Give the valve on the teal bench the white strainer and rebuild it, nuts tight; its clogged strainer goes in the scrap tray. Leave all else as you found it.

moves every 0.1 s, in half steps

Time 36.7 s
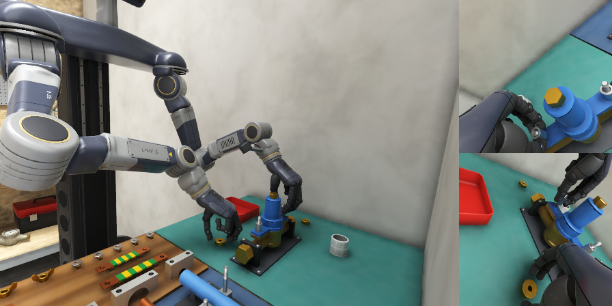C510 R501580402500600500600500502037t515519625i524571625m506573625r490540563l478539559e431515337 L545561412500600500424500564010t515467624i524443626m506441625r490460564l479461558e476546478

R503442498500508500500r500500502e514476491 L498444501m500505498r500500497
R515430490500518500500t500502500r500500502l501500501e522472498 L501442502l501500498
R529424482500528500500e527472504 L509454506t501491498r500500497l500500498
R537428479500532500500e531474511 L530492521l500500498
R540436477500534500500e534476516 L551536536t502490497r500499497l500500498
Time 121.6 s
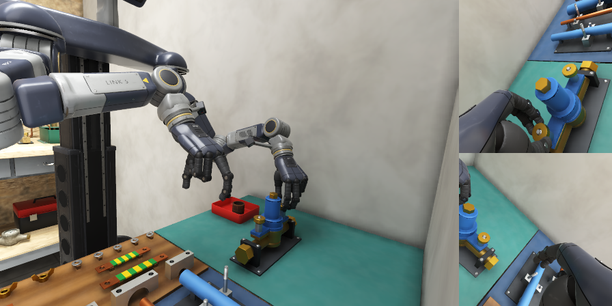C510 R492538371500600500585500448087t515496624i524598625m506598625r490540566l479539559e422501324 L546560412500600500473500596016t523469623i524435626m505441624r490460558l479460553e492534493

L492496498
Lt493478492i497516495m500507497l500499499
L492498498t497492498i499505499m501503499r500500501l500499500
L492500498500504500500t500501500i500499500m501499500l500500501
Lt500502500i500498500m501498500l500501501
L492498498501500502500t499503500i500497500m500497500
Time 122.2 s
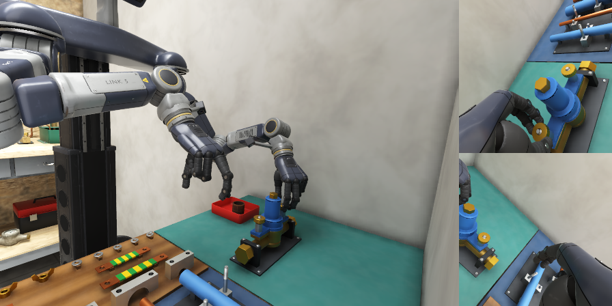C510 R492538372500600500585500448087t515496624i524598625m506598625r490540566l479539559e422501324 L546560413501600499475501597019t524470624i524433626m505440624r490460558l478459553e492534493

L492486498t499504500i500497500m500495500
L492470498t496513500i500489499m501483500r500500502l500500502
L498452504502498499500t494520501i500482499m501473500l500500503
L507442512502494499500t494526501i500477499m501470500r499499504l501501503e526476507
L515440519500490500500t495523501i500479500m501477501r500500504l500500502e528472511
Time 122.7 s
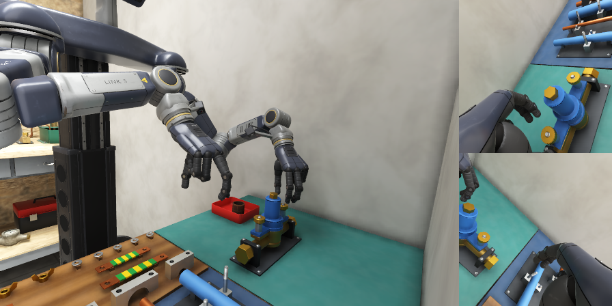C510 R491538371500600500585500448087t515496624i524598625m506598625r490540566l479539559e422501324 L546551413501600500472500596061t518490625i524415625m506413625r490459561l478460555e496531493

L519442526500488500500t497515500r500500504l500500502
R498498501 L517448523500490500500m500496500r500500502l500500502
L513458518500492500500r500500502
L509472514500494500500r500500502l500500502
L505482508
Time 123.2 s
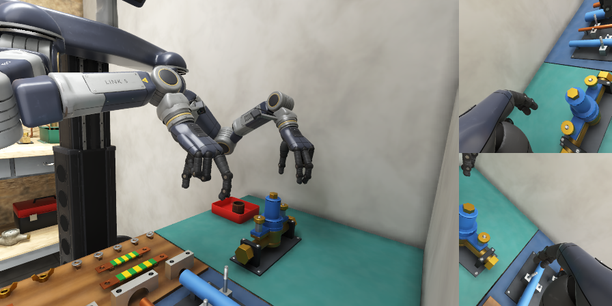C510 R492537371500600500585500448087t515496624i524598625m506598625r490540566l479539559e422501323 L550539419500600500464500593089t515505625i524401626m506402625r490459565l478460558e500526495

L502490506l501500501
Ll501501501
hold
hold
hold
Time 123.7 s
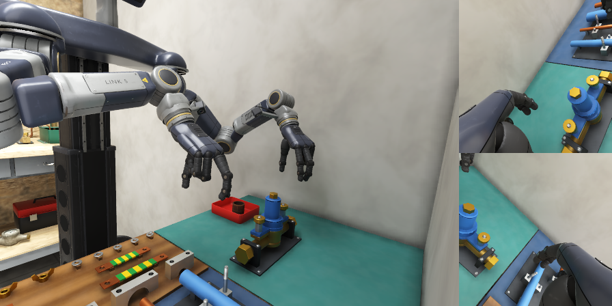C510 R492537371500600500585500448087t515496624i524598625m506598625r490540566l479539559e422501324 L551538420500600500464500593089t515505625i524401626m506402625r490459566l479461560e501525496

hold
hold
hold
hold
hold
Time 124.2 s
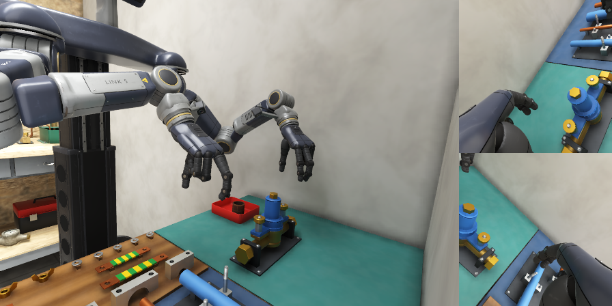C510 R492537371500600500585500448087t515496624i524598625m506598625r490540566l479539559e422501324 L551538420500600500464500593089t515505625i524401626m506402625r490459566l479461560e501525496

done
